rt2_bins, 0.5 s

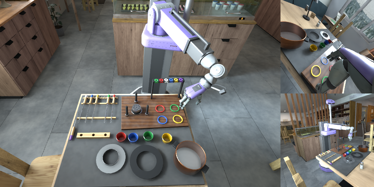R 574 238 168, 1 -2 -100, 47 -88 3, 86, tips 15 -3 122, 23 97 121, 6 98 123, -9 31 78, -19 32 70. Base. Camera 1182 55 841, -68 -11 -72, -19 98 3

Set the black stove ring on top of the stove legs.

0 170 92 123 136 143 190 118 128 139 128 128 116 129 128 114 128 128 128 128 128 128 128 128 128 128
